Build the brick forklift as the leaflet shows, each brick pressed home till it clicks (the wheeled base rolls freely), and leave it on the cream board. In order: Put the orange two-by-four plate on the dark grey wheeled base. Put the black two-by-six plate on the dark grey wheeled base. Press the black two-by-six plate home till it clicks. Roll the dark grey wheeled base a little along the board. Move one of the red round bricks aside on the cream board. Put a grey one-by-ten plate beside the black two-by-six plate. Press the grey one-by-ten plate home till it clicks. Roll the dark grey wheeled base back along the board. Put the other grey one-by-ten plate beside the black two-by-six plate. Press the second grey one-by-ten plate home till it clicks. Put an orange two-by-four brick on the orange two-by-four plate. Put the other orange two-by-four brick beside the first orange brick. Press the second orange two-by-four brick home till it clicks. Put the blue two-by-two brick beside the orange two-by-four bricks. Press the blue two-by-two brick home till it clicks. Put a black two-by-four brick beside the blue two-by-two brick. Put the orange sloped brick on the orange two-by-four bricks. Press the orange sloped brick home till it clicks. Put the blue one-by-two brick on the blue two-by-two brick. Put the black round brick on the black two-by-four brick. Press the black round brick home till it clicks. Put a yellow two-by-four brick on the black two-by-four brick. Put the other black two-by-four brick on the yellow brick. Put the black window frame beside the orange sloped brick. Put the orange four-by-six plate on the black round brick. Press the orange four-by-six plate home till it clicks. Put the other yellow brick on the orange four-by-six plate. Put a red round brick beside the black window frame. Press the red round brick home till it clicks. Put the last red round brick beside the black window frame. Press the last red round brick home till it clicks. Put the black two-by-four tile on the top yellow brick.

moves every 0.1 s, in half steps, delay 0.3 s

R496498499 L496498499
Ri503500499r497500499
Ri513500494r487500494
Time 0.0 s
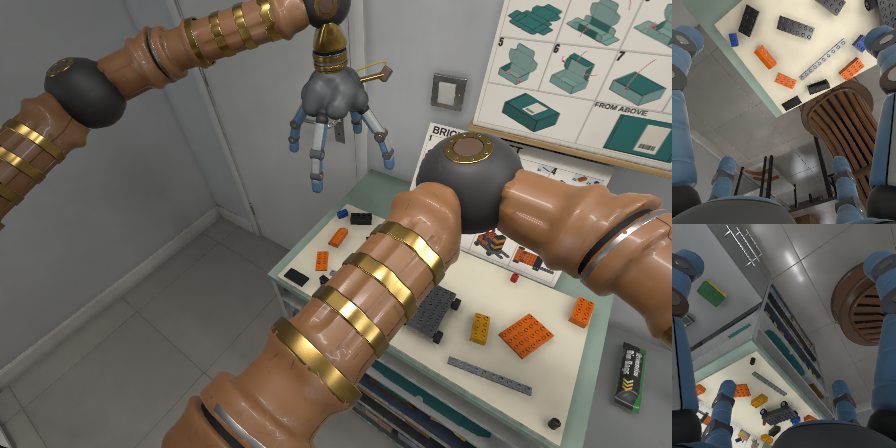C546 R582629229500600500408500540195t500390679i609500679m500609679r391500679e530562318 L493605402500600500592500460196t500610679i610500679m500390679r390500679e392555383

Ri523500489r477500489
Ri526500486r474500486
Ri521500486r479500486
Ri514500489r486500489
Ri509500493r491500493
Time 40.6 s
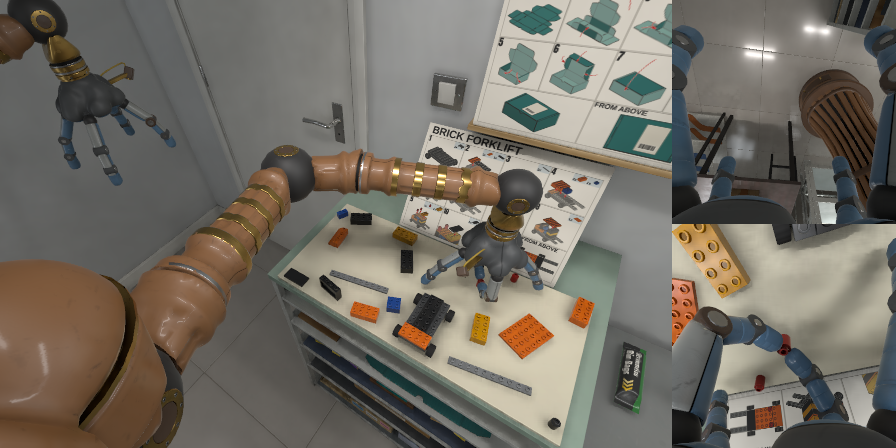C546 R574678361499600500512500599011t500484663i626500672m500515663r374500672e474600376 L364605421500600500596500528196t500610679i610500679m500390679r390500679e298555341

R501514498
R499510498
R499506498
R499502498
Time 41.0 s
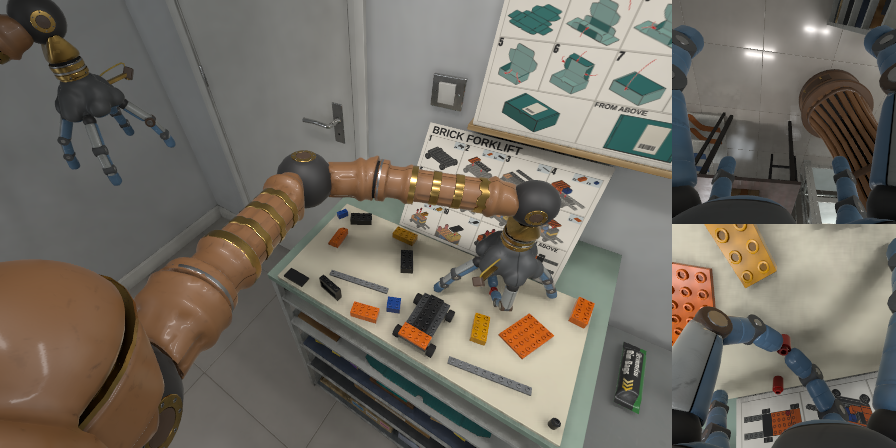C546 R578682359500600500512500599011t500484663i626500672m500515663r374500672e476602375 L363606421500600500596500528196t500610679i610500679m500390679r390500679e298555341

R497500497
Rt500501499m500498499
R499498498t500501500m500499500
Rt500499500m500501500
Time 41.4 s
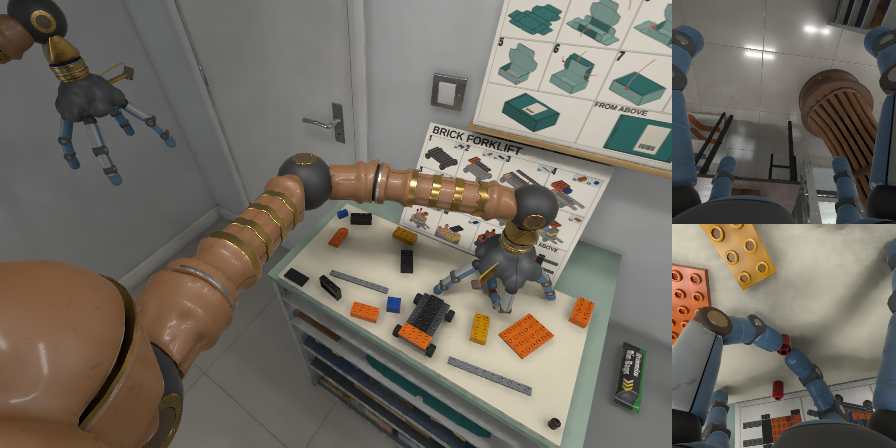C546 R579683359500600500512500599011t500484663i626500672m500515663r374500672e476602375 L364606421500600500596500528196t500610679i610500679m500390679r390500679e298555341

Rt500498500m500502500
Rt500497499m500503499
Rt500497500m500503500
Ri505500497r495500497
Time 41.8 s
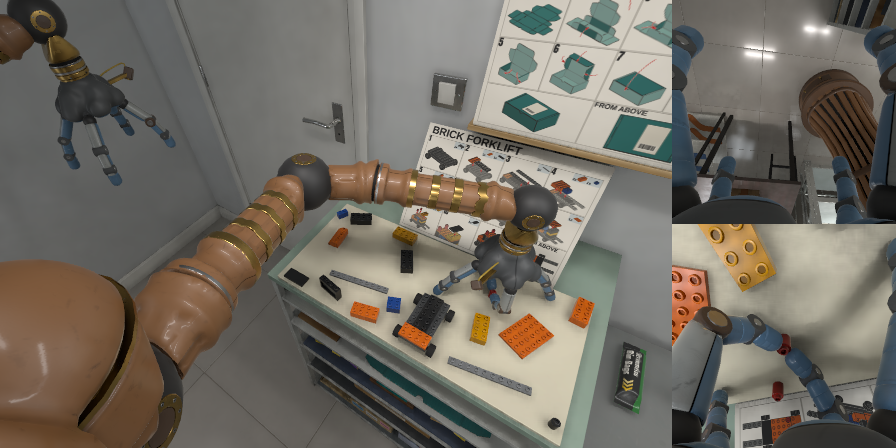C546 R578684359500600500512500599014t500483663i626500672m500517663r374500672e476602375 L364606421500600500596500528196t500610679i610500679m500390679r390500679e298555341

Ri512500492r488500492
Ri515500490m500501500r485500490
Ri513500490r487500490
Ri508500493r492500493
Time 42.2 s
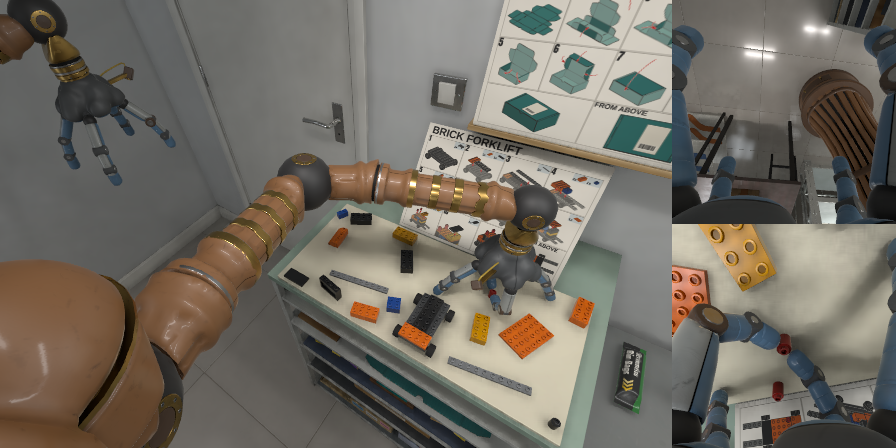C546 R578684359500600500512500599019t500480663i628500671m500519663r371500670e476602375 L364606421500600500596500528196t500610679i610500679m500390679r390500679e298555341

Ri504500497
Ri503500497r497500497
R499492498i505500496r494500495
R499482498i503500497
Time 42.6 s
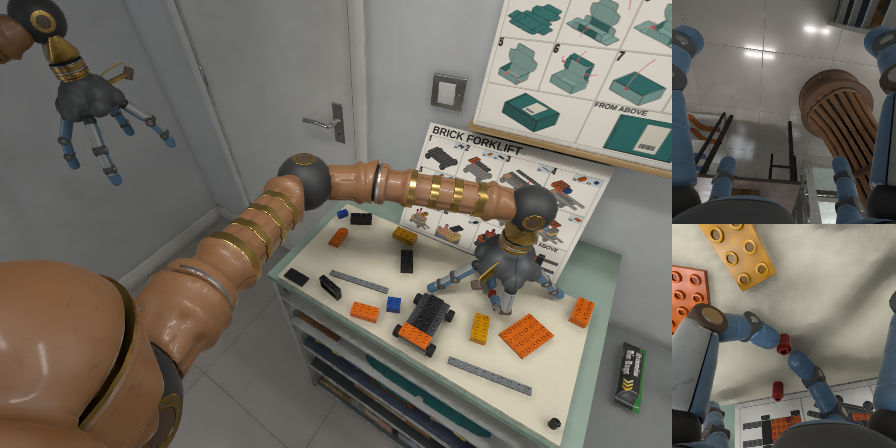C546 R578684359500600500512500599020t500480663i640500663m500520663r360500663e476602375 L364606421500600500596500528196t500610679i610500679m500390679r390500679e298555341

R499468498r495500496
R499454498r497500497
R497450489500498500500t500501500m500499500
R493458475500494500500t500503499i497500502m500496498r501500500
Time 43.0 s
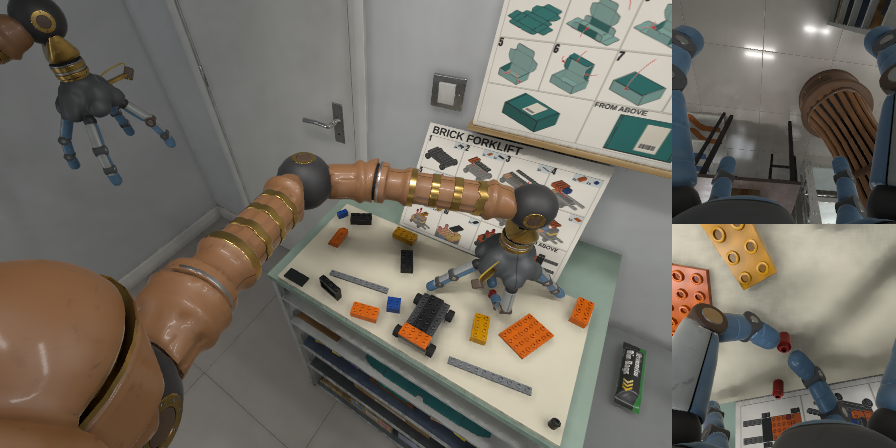C546 R578681359500600500512500599020t500480663i645500658m500520663r356500659e476600375 L364606421500600500596500528196t500610679i610500679m500390679r390500679e298555341

R485474452500488500500t500502500i501500500m500498500r499500499
R476486426500480500500t500501499i501500500m500498499r499500500
R470494404500474500500t500502499i497500503m500497498r504500504e501514498
R467498390499470502500t500501500i499500500m500499500r501500500e506522495
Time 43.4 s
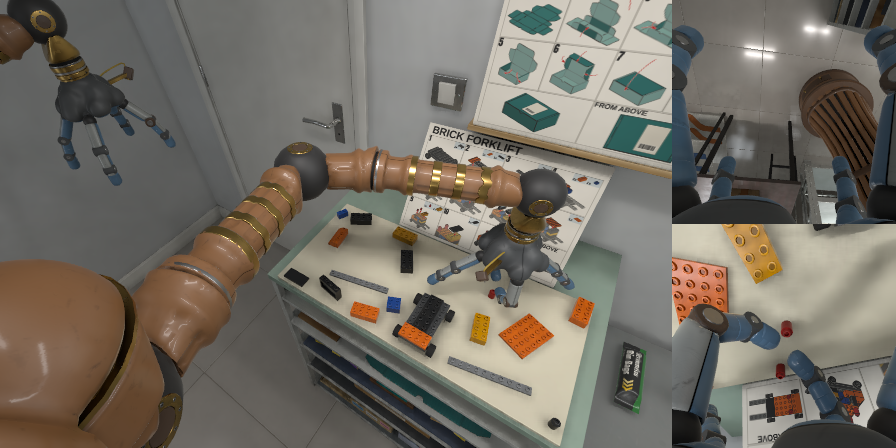C546 R577672356500600500508499600016t500482662i644500659m500518662r356500659e475596376 L364606421500600500596500528196t500610679i610500679m500390679r390500679e298555341

R467502386499470502500t500502499i499500501m500498499r502500501e510526493
R466504390499470502500i499500501m500498499r502500501e515520492
R469508401498474501500t500500501i505500495m500500501r495500495e515518492
R474512419498480501500t500500501i504500497m500499500r493500494e513524491
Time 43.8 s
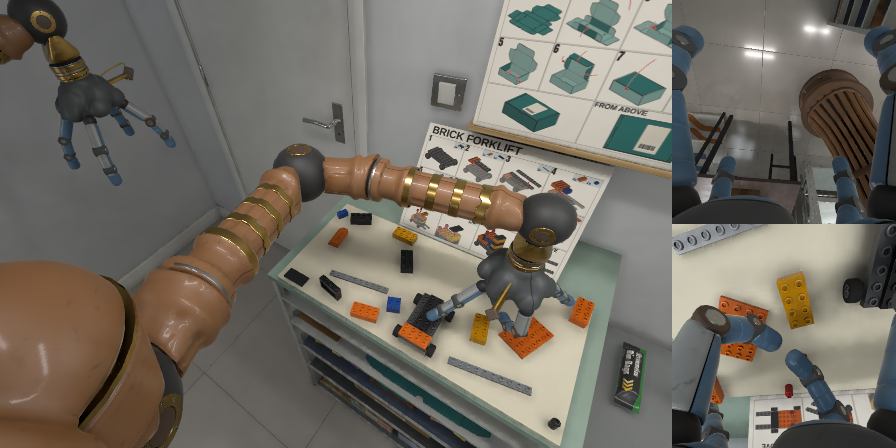C546 R571671334500600501487499599013t500484662i641500662m500516661r359500662e476600375 L364605421500600500596500528196t500610679i610500679m500390679r390500679e298555341

R483514445498486499500t500501499i500500499m500498499r495500496
R491514468500492500500t500500501i504500496m500500501r495500496
R494510484499496502500r495500496
Rt500499501
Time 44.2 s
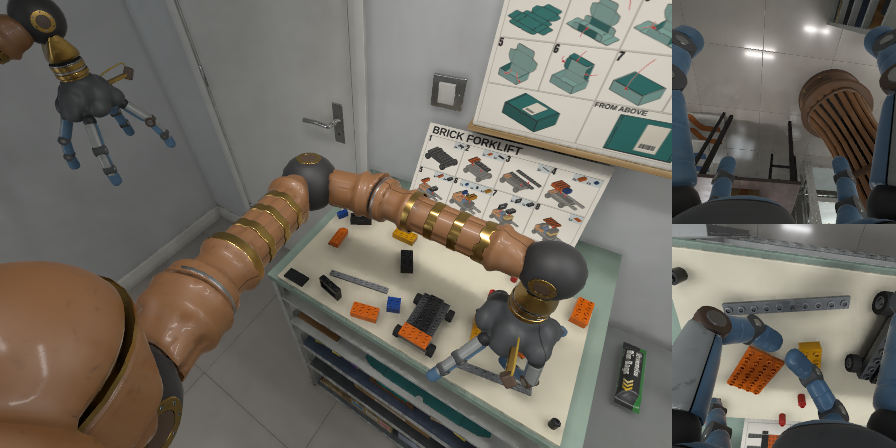C546 R565674315500600501470499595011t500484662i643500660m500515662r360500663e480604373 L364605421500600500596500528196t500610679i610500679m500390679r390500679e298555341

R499500498m500501501r497500497
Rr497500497
hold
Rr496500496
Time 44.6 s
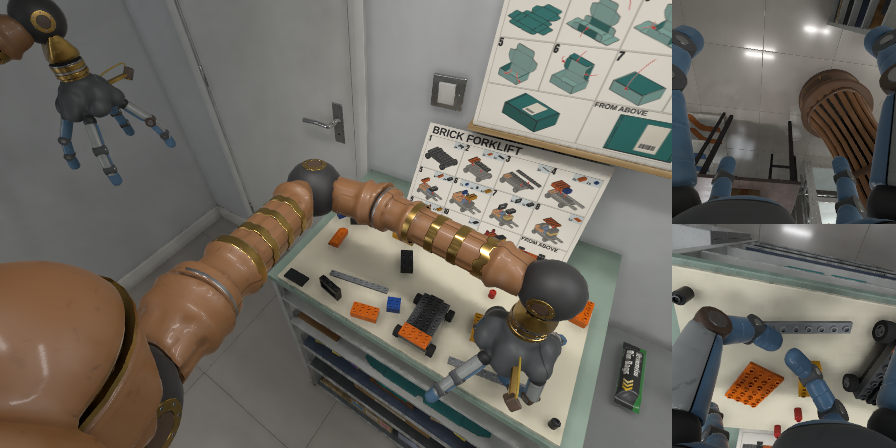C546 R564676312500600501467499594012t500484663i646500658m500515662r357500660e481605372 L364606421500600500596500528196t500610679i610500679m500390679r390500679e298555341

hold
hold
Rr497500497
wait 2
R499510498r497500497
R499522498
R498526499
R500526500r497500497
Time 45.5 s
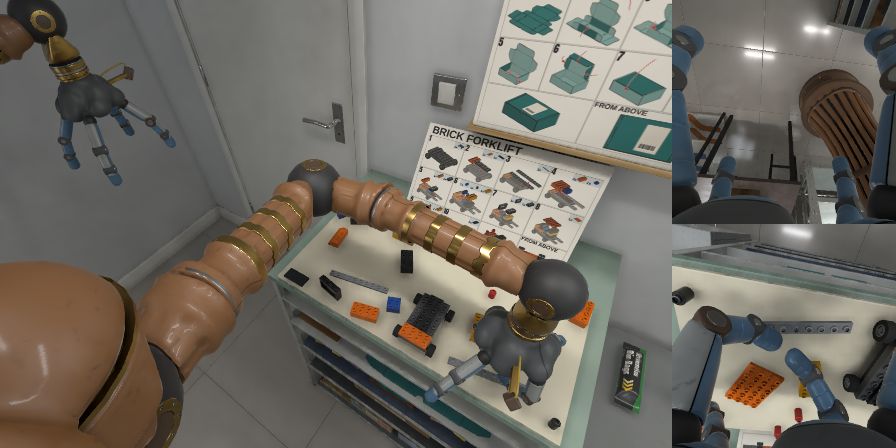C546 R564677312500600500467500594012t500484663i646500657m500516663r358500661e481605372 L364605421500600500596500528196t500610679i610500679m500390679r390500679e298555341

R501522498
R499516498r497500497
R499510498r497500497
R499506498r497500497
